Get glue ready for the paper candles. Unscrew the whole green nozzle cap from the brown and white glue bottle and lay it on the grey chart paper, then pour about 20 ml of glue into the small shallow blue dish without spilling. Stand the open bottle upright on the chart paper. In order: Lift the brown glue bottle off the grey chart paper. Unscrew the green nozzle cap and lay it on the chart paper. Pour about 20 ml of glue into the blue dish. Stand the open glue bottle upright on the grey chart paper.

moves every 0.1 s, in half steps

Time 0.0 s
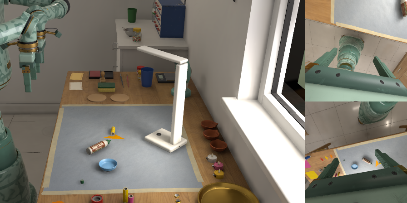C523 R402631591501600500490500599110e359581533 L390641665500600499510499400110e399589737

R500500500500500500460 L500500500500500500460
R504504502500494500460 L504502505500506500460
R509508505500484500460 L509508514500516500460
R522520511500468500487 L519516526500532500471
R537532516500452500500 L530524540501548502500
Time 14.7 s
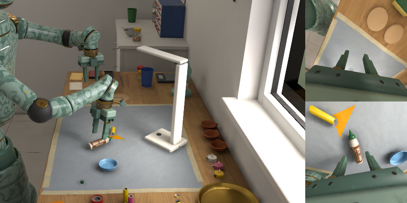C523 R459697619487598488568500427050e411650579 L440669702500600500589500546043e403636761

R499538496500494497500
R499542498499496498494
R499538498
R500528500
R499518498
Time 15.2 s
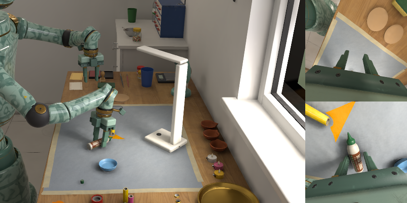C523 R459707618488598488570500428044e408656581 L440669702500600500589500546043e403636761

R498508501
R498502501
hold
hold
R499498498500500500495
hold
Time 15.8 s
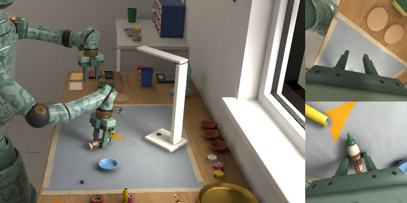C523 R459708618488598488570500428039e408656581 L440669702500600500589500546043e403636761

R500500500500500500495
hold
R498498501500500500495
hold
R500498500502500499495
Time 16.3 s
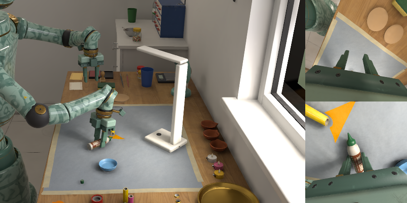C523 R459708618488598488570500428030e408656581 L440669702500600500589500546043e403636761

hold
R499500498500500500495
R497498500500500500504
hold
hold
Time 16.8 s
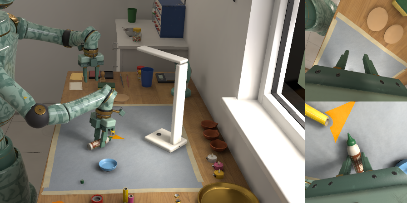C523 R459708618488599488570500428029e408657581 L440669702500600500589500546043e403636761

hold
R500490500
R500480503e502498499
R499468508503506495500
R497462518508512488500
R496456529516520479500
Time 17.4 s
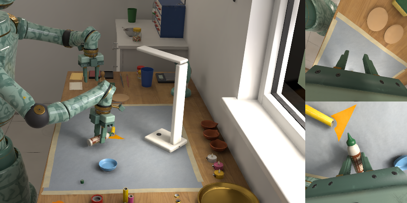C523 R459702620492599491567499426029e408656579 L440669702500600500589500546043e403636761

R494458543524526470500
R493464555528530462500
R493468560530530455500 L499498498
R494472565531526449500 L501496492500506500500
R494474565530522445500 L503492482500512500500
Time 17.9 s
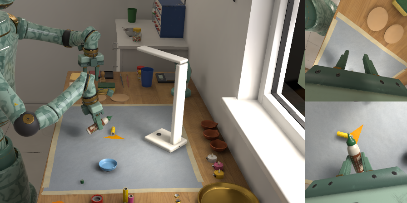C523 R457693634528595513546499411029e398662573 L440669701500600500590500544043e404636760

R495478566528516443500e437558508 L508488465500524500500
R493478568527508442500 L511486450500532500500e520486455
R490482567529500440500 L515484436500542500500e524480441
R489488569527494439500 L517482426500548500500
R487492570529486440500 L518484421500550500500
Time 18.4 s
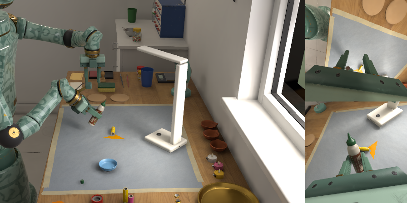C523 R456688651571563532541501409029e382675574 L444665687500600500599500515043e409632747

R485496570528480443500 L518488421499552498500
R484498560526476450500 L517494426499550498500
R483500552521478457500 L515500430499546498500
R486502537516482469500 L513510443499538498500
R491504523510488481500 L509520457499528498500
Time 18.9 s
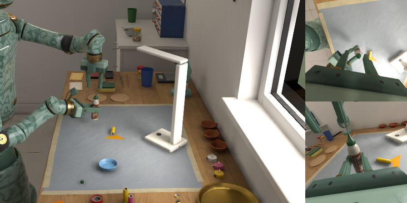C523 R452688666580522555556501417029e369681574 L448665669500600500596500473043e411634727

R496502511505494491500 L505528475500516500500
L503530487500508500500
L500524497
R500500500 L500516500
hold
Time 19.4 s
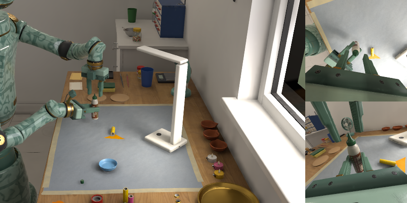C523 R451688667580518558559500419029e367682575 L449671666500600500594500465043e409640721

L498502501
hold
hold
hold
hold
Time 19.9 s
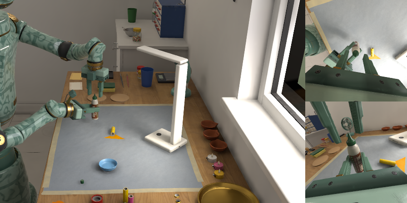C523 R451688667580518558559500419029e367682575 L449672666500600500594500465043e409640721

hold
hold
L497496500
hold
hold
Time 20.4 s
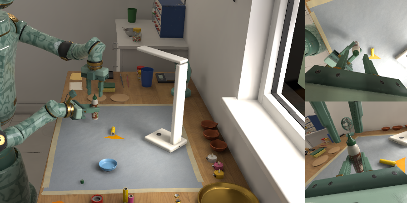C523 R451688667580518558559500419029e367682575 L449671666500600500594500465043e409640722

L500500500
L500500500500500500487
L499504498
L497506500
L497512500
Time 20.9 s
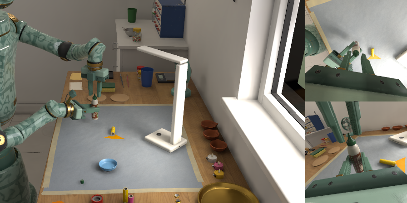C523 R451688667580518558559500419029e367682575 L449672666500600500594500465030e409640721

L498514501
L497514500
L499510498e493516495
hold
hold
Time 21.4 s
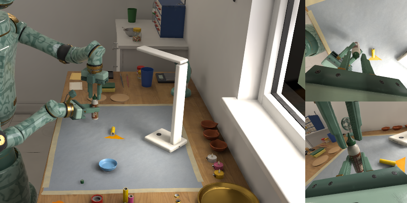C523 R451688667580518558558500419029e367682575 L449675666500600500594500466030e408644721

hold
hold
L498500501500500500469
hold
hold
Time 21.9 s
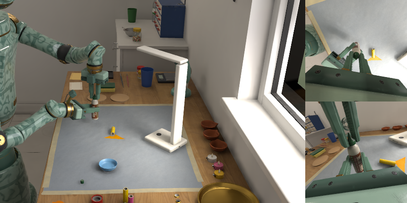C523 R451688667580518558559500419029e367682575 L449675666500600500594500466018e408644721

hold
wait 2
Re512492493
Re533478478
R498500501e553464470
Re560458469
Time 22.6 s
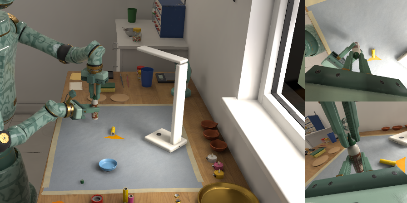C523 R451688667580518557558500419029e373678572 L449675666500600500594500465018e407644721

Re562454472
Re563452476 L499498498
Re563448482
Re562446488
R497500503498498501500e562446493
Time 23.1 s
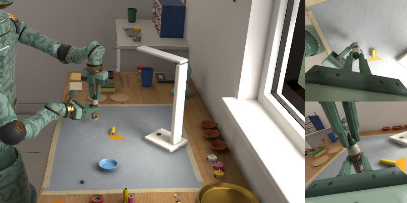C523 R451688667580517557558500419029e390665567 L449675666500600500594500465018e407643721

Re560446500
Re559444506
R498500501e560440513
Re559440519
R497502503e557440526
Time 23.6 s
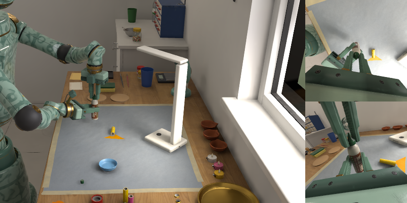C523 R451688667580517558558500419029e404651569 L449675666500600500594500466018e407644721

Re555438532
Re553436539
R498502501e548440543 L500498500499498498500
R497502500498502501500e531464532 L500498500499488498500
R497502500498506501500e512492518 L500496500500474500500
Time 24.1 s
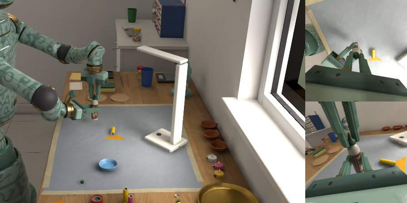C523 R451688667580517558559500419029e416637577 L449676666500600500595500468018e407644721

R498500501500512500500 L500496500502454499500
R500502500500516500500 L500496500500434497500
R499502498498522501500 L500496500500412497500
R499502498498524501500 L500496500500396500500
R499500498498526501500 L500496500502390499500
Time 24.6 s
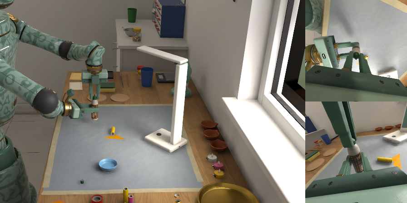C523 R452688667587517546546500411029e415642580 L449675666499600500595500530018e409639724

R499500498498524501500 L500496500500388497500e507480512
R499500498500524500500 L500496500500388497500
R499502498500524500500 L500496500500388497500
R499502498500526500500 L500496500502388499500
R499500498498526501500 L498494501502388499500
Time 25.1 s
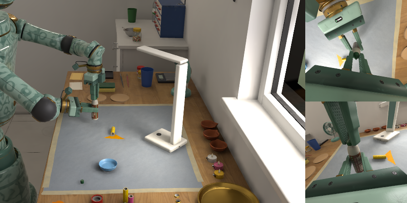C523 R452688666595517525525501403029e412653586 L449675665500600500526500597018e411633726

R499500498498526501500 L498494501502388499500
R497502497498526501500 L500496500500388497500
R499502496500524500500 L500496500500388497500
R500502497500524500500e481534534 L500496500502388499500e504478505
R499502498498526501500 L498494501500388500500
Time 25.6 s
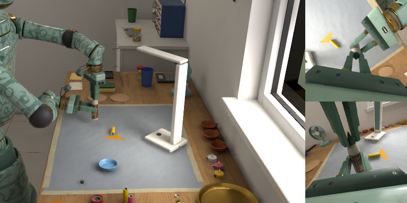C523 R452688666598517504504500400029e407664594 L449675665500600500432500574018e413626728

R497502497500526503500 L498494501500388500500
R499502496500524500500 L498494501500388500500
R499502496500526500500 L500496500502388499500
R499502496501526502500 L500496500502388499500
R499502496501526502500 L498494501502388499500
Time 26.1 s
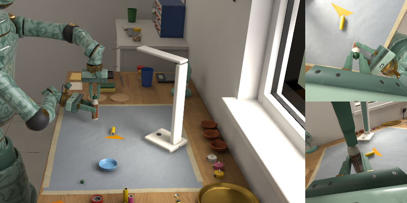C523 R452688665597518481481500402029e400672603 L449675666500600500402500482018e414619729

R499502496500526500500 L498494501500388500500
R499502496500526500500 L498496501500388500500
R499502496501526502500 L498496501500388500500
R499502496501526502500 L500494500502388499500
R499502496501526502500 L500496500502388499500
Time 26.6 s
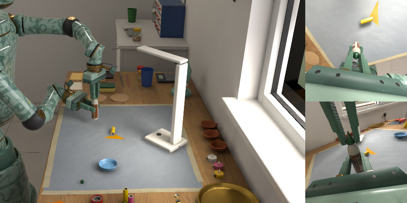C523 R452688665590517460460500409029e393678615 L449675666500600500462500407018e414611728

R499502496501524502500 L498496501500388500500
R499502496501524502500 L497496500500388500500
R499502496501526502500 L497496500502390499500
R499502496501526502500 L497496500502388499500
R499502496500526500500 L497496500500388500500
